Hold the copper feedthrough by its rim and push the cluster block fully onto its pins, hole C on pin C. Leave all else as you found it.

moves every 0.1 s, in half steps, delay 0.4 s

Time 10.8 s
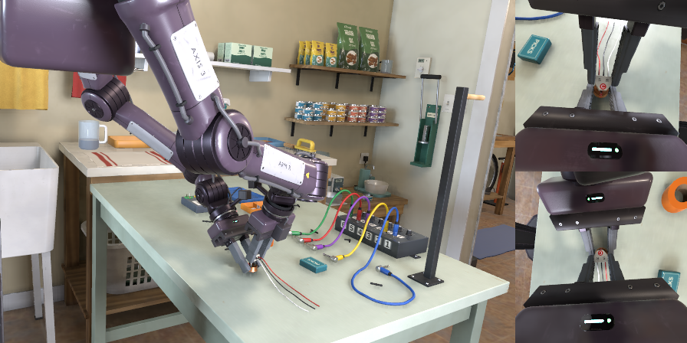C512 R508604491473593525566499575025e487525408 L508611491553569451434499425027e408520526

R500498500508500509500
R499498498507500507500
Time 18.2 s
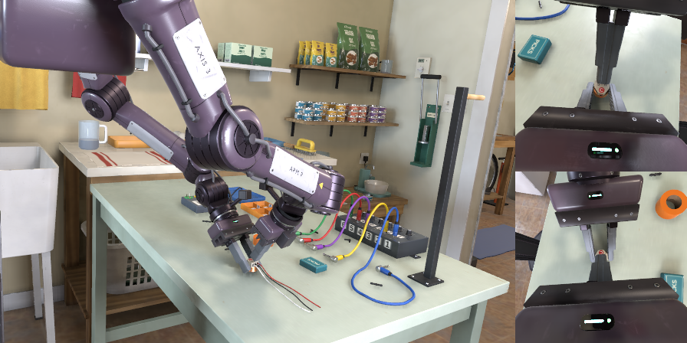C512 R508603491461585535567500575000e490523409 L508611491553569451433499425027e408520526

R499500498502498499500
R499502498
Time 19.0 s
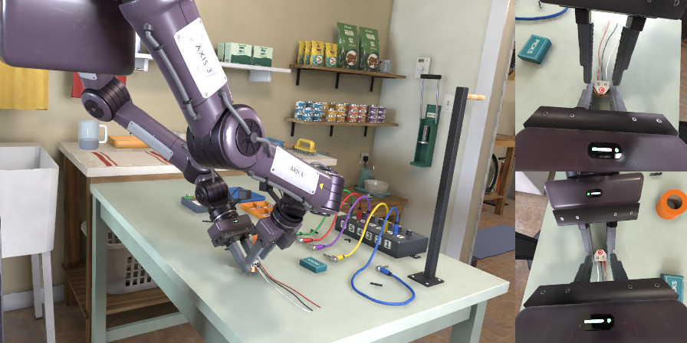C512 R508604491461585535566500575033e490522410 L508611491553569451434499425027e408520526

hold
hold
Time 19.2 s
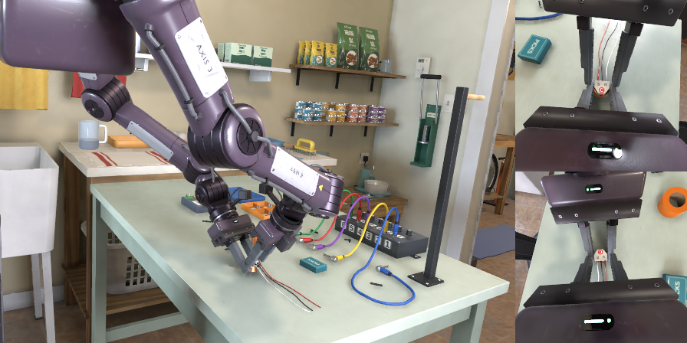C512 R508606491461585535566500575033e491522410 L508611491553569451434499425027e408520526

hold
hold
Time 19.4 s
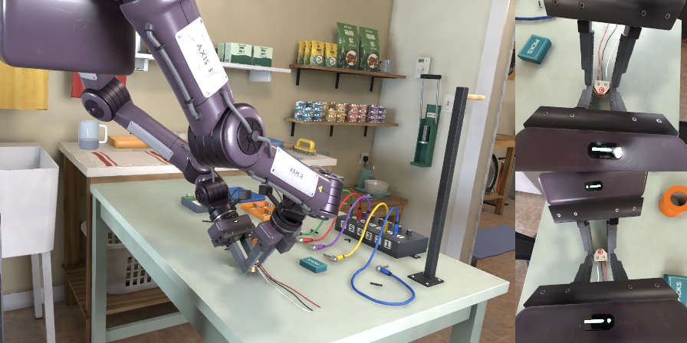C512 R508606491461585535566500575033e490522410 L508611491553569451434499425027e408520526

hold
R498498497500500500467
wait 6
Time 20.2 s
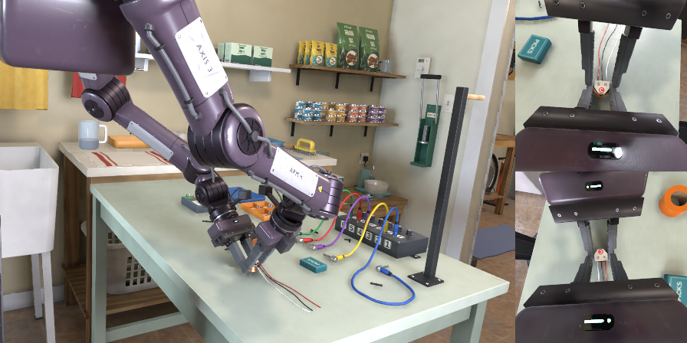C512 R508606491461585535566500575029e490522410 L508611491553569451434499425027e408520526

hold
hold
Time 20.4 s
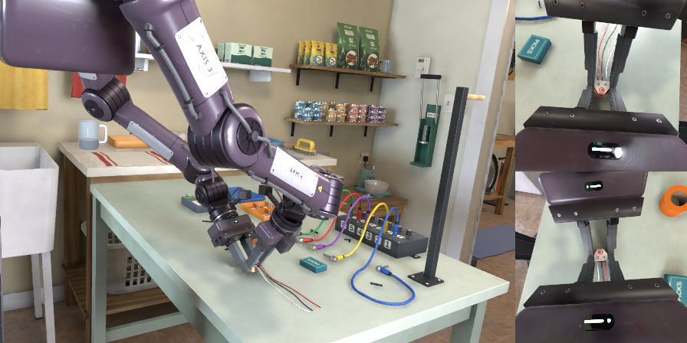C512 R508606491461585534566500575025e490522410 L508611491553569451433499425027e408520526

hold
hold
R499496498 L499500498
hold
R499494498 L499502498
R499492498
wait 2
R497494499501500502522 L496504498501500502524
R497496499 L496502498
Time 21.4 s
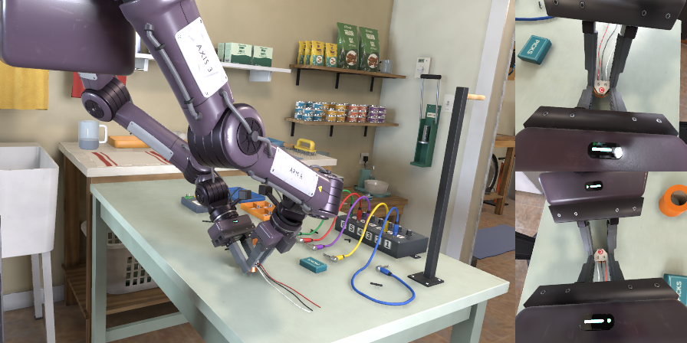C512 R508606491461586534566500575025e490522410 L508610491554569451433499425027e408520526

R498498497
L498500497
hold
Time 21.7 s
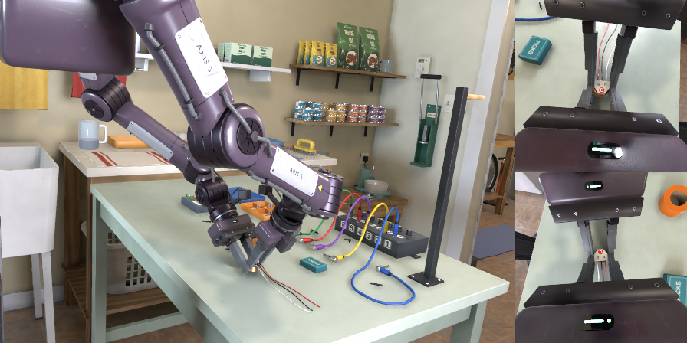C512 R508606491461586534566500575025e490522410 L508610491554569451433499425027e408520526

R503490493501500497500
R510478489502502496500 L499496498
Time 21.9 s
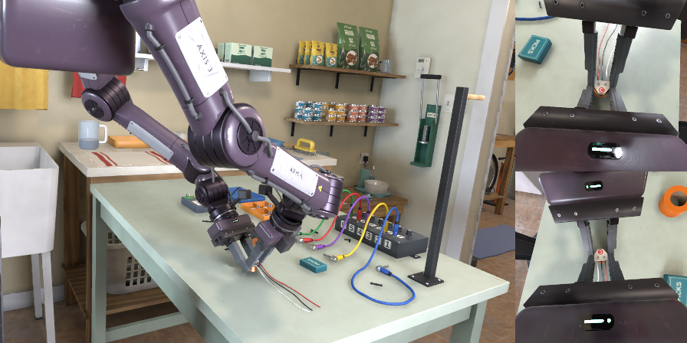C512 R508606491461585535566500575031e490522410 L508611491553569451433499425041e408520526

R514466484505502492500e488514477 L493488504
R520458482505502490500e484516472 L487480509
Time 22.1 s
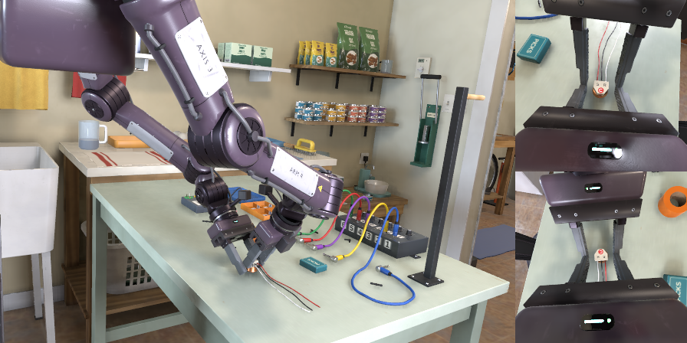C512 R508606491461585535566500575047e490522410 L508611491553569451433499425051e408520526

R525452479508504487500 L478470514
R526448478510504486500 L474464519
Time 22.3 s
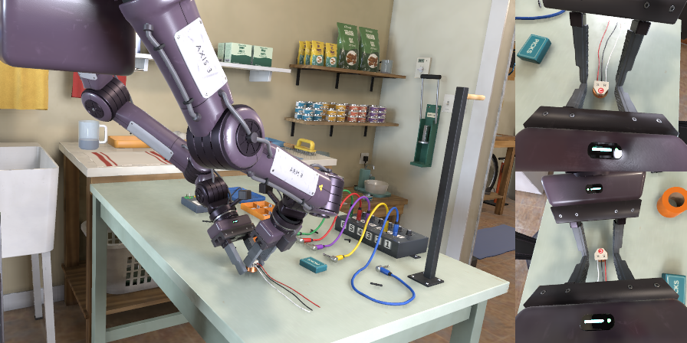C512 R509604490462586535567499574047e490523408 L508610491553569451433499425051e408520526

R525452479508504487500 L470458524
R521460481508504487500 L471454526
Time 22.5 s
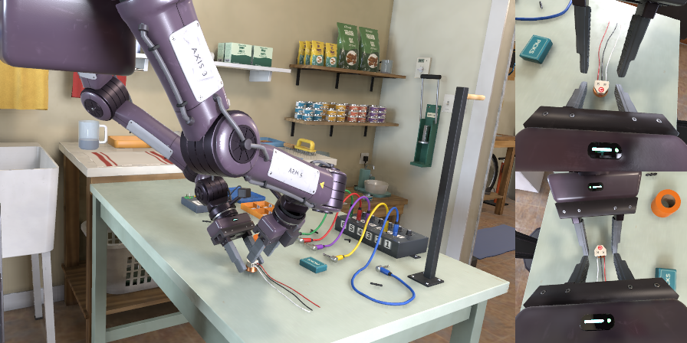C512 R511599488466586538567494574047e487526404 L507608492553569451433499425051e406519528

R518468484507504488500 L472458523
R514474489506504491500 L474462519
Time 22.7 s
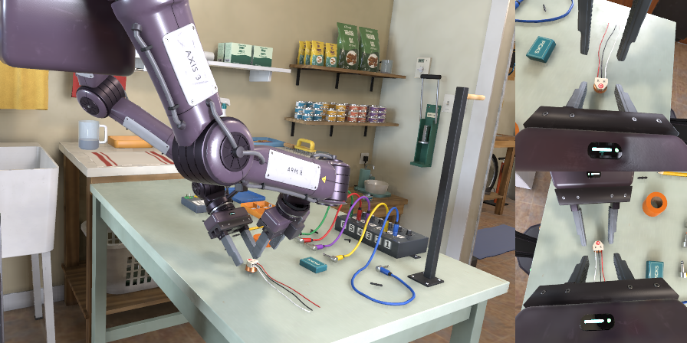C512 R515593486472586541568488572047e486527399 L504605495553569451433499425051e402518530

R510486493504502495500 L481470515
R502496496 L486478511
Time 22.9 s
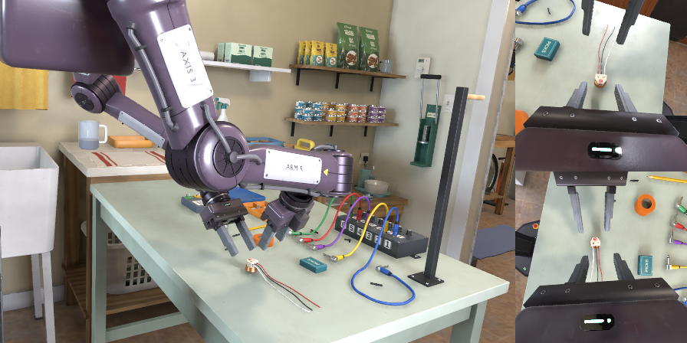C512 R517589484477586545568482571047e484529396 L501599498553569452434499425051e397515534

L492486505
hold
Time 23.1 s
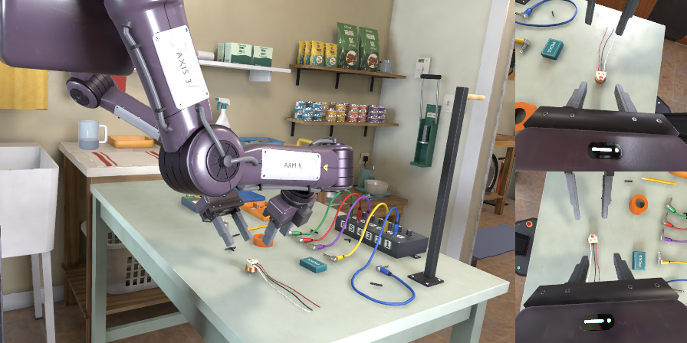C512 R519586483481586547569478569047e483529393 L498595500553569452434499425051e393513536

hold
hold
